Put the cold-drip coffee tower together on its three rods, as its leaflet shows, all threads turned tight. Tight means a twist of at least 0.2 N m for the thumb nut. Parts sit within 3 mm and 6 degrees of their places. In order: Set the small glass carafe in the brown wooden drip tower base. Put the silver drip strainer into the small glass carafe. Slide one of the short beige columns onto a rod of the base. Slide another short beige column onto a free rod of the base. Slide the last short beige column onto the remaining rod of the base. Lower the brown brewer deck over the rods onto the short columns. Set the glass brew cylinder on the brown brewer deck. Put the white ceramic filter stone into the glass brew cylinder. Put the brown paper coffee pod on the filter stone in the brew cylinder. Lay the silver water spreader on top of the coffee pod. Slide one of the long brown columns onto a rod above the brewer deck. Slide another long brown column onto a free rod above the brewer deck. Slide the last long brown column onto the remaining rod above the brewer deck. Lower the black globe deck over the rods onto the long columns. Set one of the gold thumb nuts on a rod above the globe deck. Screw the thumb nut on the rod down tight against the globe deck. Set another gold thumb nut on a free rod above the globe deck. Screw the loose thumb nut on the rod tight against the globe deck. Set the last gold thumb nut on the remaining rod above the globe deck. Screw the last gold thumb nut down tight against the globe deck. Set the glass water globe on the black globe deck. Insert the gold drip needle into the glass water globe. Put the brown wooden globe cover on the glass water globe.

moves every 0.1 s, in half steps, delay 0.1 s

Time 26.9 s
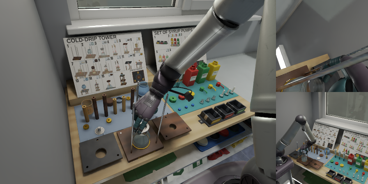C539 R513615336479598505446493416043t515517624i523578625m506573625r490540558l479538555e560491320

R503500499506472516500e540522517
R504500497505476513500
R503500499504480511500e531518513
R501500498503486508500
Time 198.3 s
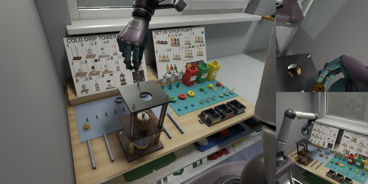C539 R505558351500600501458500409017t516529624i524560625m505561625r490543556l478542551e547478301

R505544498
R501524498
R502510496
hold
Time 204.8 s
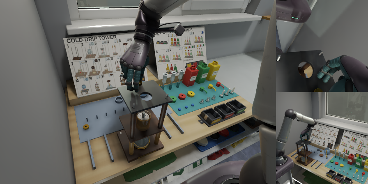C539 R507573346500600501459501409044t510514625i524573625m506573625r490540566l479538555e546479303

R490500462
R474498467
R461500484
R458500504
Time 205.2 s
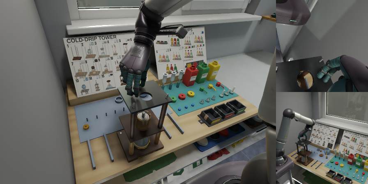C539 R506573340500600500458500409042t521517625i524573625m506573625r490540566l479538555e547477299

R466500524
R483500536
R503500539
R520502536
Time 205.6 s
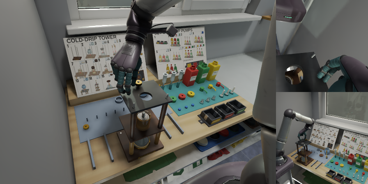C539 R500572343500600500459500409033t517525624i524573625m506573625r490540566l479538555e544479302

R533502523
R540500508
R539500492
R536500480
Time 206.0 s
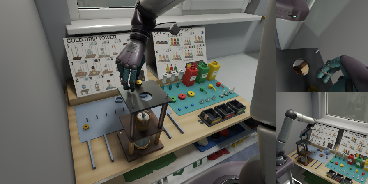C539 R503573348500600501459500409037t510522624i524573625m506573625r490540566l479538555e545480304

R525500467
R510500461
R488500461
R471500468
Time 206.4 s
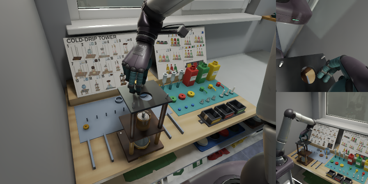C539 R508573344500600501459500409045t515513625i524573625m506573625r490540566l479538555e547477301

R460500485
R458498504
R468500525
R484500537
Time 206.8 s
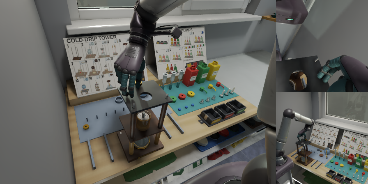C539 R502573341500600500459500409035t520524624i524573625m506573625r490540566l479538555e546477300

R505502540
R521502535
R533500523
R539500508
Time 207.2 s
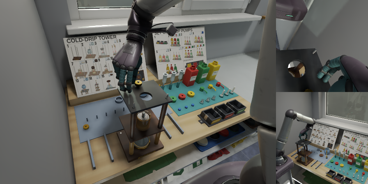C539 R501573347500600500459500409033t513525624i524573625m506573625r490540566l479538555e545480304

R539500492
R536500480
R524500469
R508500461
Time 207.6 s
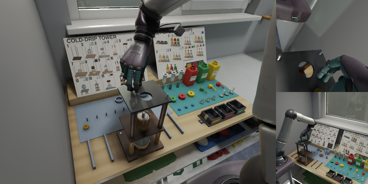C539 R506573347500600501459501409043t509515625i524573625m506573625r490540566l479538555e547479303

R490500462
R474500467
R461500484
R456500503
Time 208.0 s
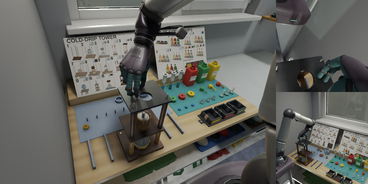C539 R506573340500600500458500409042t521517625i524573625m506573625r490540566l479538555e547477300

R466500524
R484500537
R505500540e489514523
R520500536
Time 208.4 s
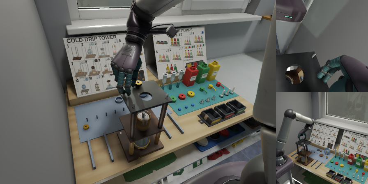C539 R500573344500600500459500409033t516526624i524573625m506573625r490540566l479538555e545479302

R532500522
R538500509
R538500505
R530500506
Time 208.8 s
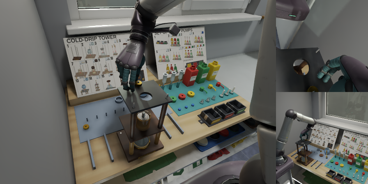C539 R504573348500600501459500409038t509520624i524573625m506573625r490540566l479538555e545480304

R519502511
R508502515
R503502512
hold
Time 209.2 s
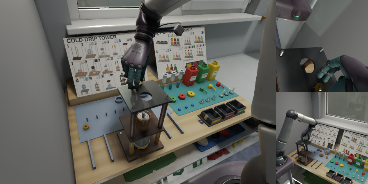C539 R507573350500600500459500409038t515520625i524573625m506573625r490540566l479538555e546480305

hold
hold
Rt500513500i500488500m500488500l500501505
hold
Rt500508500i500491500m500492500
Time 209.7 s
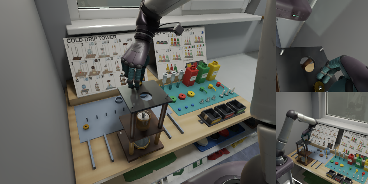C539 R507573350500600500459500409026t515526625i524567626m506567626r490540566l479538557e546481306

Rt502512497i499497499m500497498r500500499l500501500
Rt503524491i498492496m500492495r500500497l501501498
Rt504532486i498487494m499488493
R502500496500522500500m499488494r500500497l501500497
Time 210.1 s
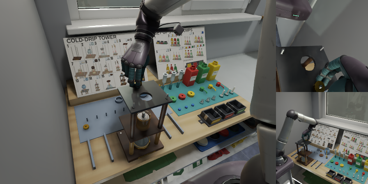C539 R507574351500600500459500409018t514530624i523563625m506563624r490540564l479540558e546481306

R502498496500564500500t506534484i498484494m499486493r500500497
R500498496500600500500t507534483i497484494m500487494l500500498
R500498496499620502500r500500497l500500498
R499498497499626502500t514533485i496486495l500500498
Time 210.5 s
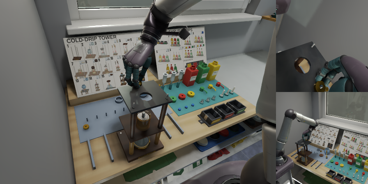C539 R507574351501600500427501431014t506533623i525561624m505562623r491540561l479540555e548478302

R497498496500628500500t513531486r500500497l500501498
R497498496500628500500m500488495l500501498
R497498496502628501500t512530487m500489496r499501498l500501498
R497498496502622501500
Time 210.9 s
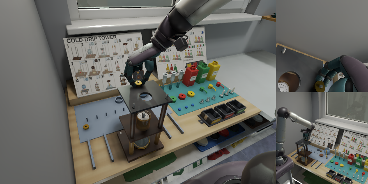C539 R508574351501600500400501502015t511532623i525562624m505561623r491540558l479541552e552471287

R497498496502612501500t511529488i497486495m500490496l500501499
R498498499502600501500t510528488i497487495m500491496r500501499
R498498499502570501500t510527489
Rr500502499
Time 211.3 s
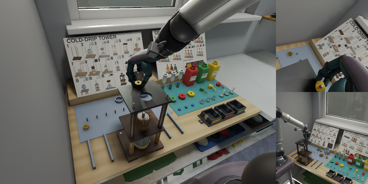C539 R508574350501600500422501563015t512532623i525562624m505562624r490541557l478542551e553468272

hold
hold
Rt510528488
Rt508523491i497489496m501492496
R497498501500490500500t503509498i499496499m500497499
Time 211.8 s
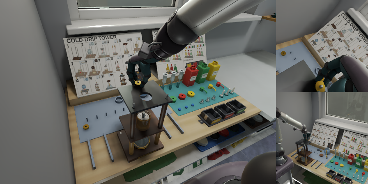C539 R507574350501600500428501569015t513532623i525562624m505562624r490543556l478542551e553467269

R497498501500480500500t500499500i500501500m500501500
R497498501499470502500t500497500i500503500m499503500
R500498500499464502500t500496499i500505500m500505500
R501500498500438500500t501492500i500509501m500509501r500500503l500500502e490508539
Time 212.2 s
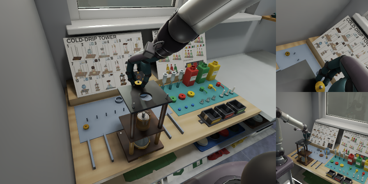C539 R507574350501600500420501560021t513528624i525565624m505564624r490543556l478542551e553467271

R501500498500410500500t502493500i499505501m501506501r500499504l500499503
R500500500500388500500t502496501r500496505l501497504
R502500501499382502500i499501500r500498505l501498505
R504500500499380502500t501501500i500501500m501500500r500500504l500500503
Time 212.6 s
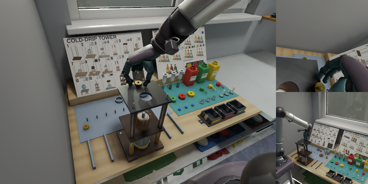C539 R507574350501600500400501510035t515521624i524571625m506571625r490540561l479539555e551469280

R505500498499384502500t500501500r500501503l500500503
R504500497499416502500r500500502
Rr500500502
Rl500500501
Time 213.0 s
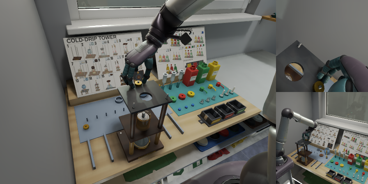C539 R507574351500600500414500450034t515522624i524572625m506571625r490540565l478539559e549475295

R502500496500498500500r500500501
R501500498
Rt500504500i500496500m500496500
Rt500511500i500489500m500489500
Rt501505500i500497500m500499500
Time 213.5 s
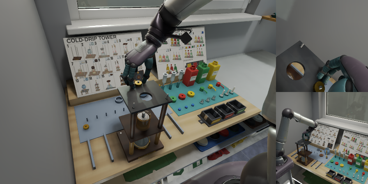C539 R507574350500600500415500447034t515522624i524571625m506571625r490540566l478539559e549475297

Rt502520494i499491497m499492497r500500498l501500498
Rt504533487i498486495m499487494r500500497
Rt505537483i498483494m499483493r500500497l501501497
R500498496500504500500i497483494r500500497
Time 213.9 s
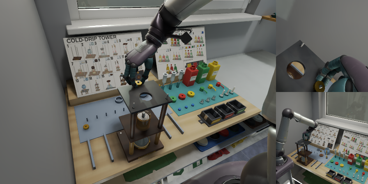C539 R507574351500600500415500447017t514531623i524563624m506562624r490540564l479539558e549475297

R500498496500528500500i497483494r500500497l501500498
R500498496500554500500r500500497l500500498
R499498497500554500500r500500497l500500498
R499498497
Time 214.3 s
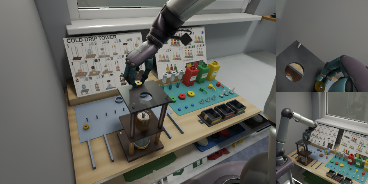C539 R507574351500600500409500460016t512532623i524562624m505562624r490540561l479540555e550474294

Rt510533485i497486494r500501497l500501498
Rt511531486i497487495m500486494l500501498
Rt512530488i497488496m500487495l500501498
R499498497500506500500t512529488m500488495r499501499
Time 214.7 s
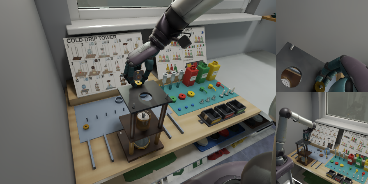C539 R507574351500600500404500472015t510532623i524561624m505562624r490541558l479541552e550473291

R499498497500542500500t512528489l500501499
R499500497500584500500i498488496r500501499
R500498496502618501500t512527489m500490495r500501499
R500498496502626501500t512526490m500492496r500501499
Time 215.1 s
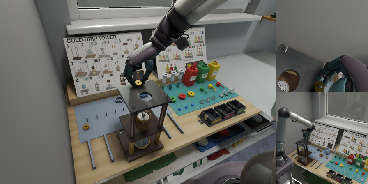C539 R507574351501600500400501493015t511531623i524562625m506561624r490542556l478542551e551471286

R497498496502594501500
Ri497489496m500490496
Rm500488495
Rt511527489
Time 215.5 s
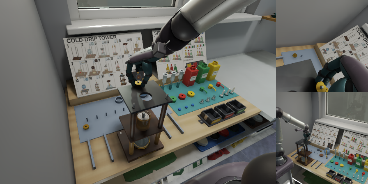C539 R507574350500600500412500548016t512531624i524561624m506563624r490543556l478542551e552468273

hold
Rt508522492i498492497m500491496
R499498502500488500500t503509498i499497499m500496499
R499498502500476500500t500499500i500501500m500501500
R501498503500476500500t500497500i500503500m500503500
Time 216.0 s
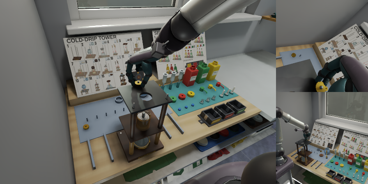C539 R507574350501600500412500548017t514530624i524561625m506563624r490543556l478542551e552468273

R502500501t500496500i500505500m500505500
Rt500492500i500510501m500509501r500499502l500500502
R503498499499498502500t501492500i500507501m500506501r500498506l501498505
Rr500499505l501497505
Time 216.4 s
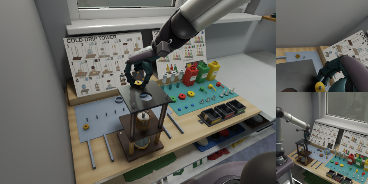C539 R507574351501600500408501538028t514525624i524567625m506568625r490542556l478542551e552468276

Rt501499500i499502500l501498505
R501500498t500502500r500498503l500500503
Rt500502500r500498503l500500502
Rr500499503l500500502
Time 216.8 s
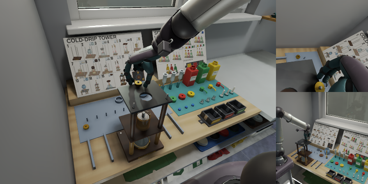C539 R507574351500600500407500538036t515520624i524572625m506571625r490541562l479539558e552468276

Rt500501500
R502500496r500501502
hold
Ri501500500
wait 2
R503480499t501496500i500506500m500505500
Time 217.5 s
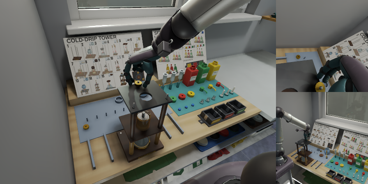C539 R507574350500600500407500538035t514522624i524572625m506571625r490540566l478539559e552468276

R503456499500498500500t501495500
R503424499503488499500
R496410498500478500500i499500500
R464430500500468500500i500499500
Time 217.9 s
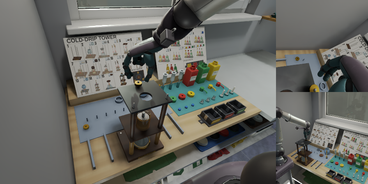C539 R507565350500600500406500534044t515517624i524577625m506576625r490540566l478539559e553468272

R429468504500464500500i500499500
R403514504500462500500
R394544504500462500500
R394562504500462500500e448528588
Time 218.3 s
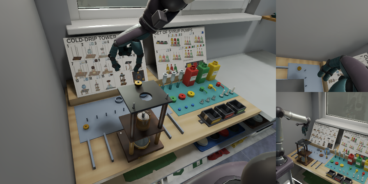C539 R494561351501600500401501513045t515517624i524576625m506576625r490540566l478539559e551469276

R396568503499462502500
R400572505499462502500
R403574504501462503500
R405578503502460501500
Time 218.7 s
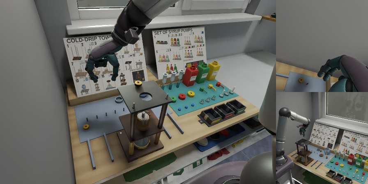C539 R476573352501600500401501489045t515517624i524576625m506576625r490540566l478539559e542474292

R405580503502462501500
R410584503500462500500
R417588502499462502500
R435598502501462503500
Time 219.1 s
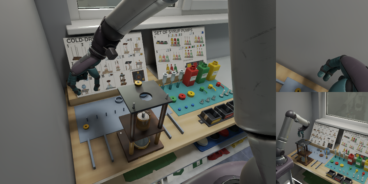C539 R461586353501600500405501469045t515517624i524576625m506576625r490540566l478539559e531485307

R455608501501462503500e443588563
R478618500502462501500
R494620499500462500500
R501618498500464500500
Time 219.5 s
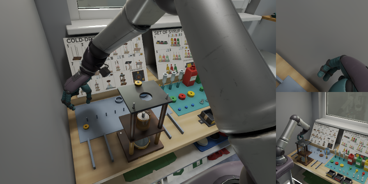C539 R450608354501600500417501444045t515517624i524576625m506576625r490540566l478539559e521501319

R504610500501466503500
R503594499501470503500
R503576499500476500500
R503556499500482500500
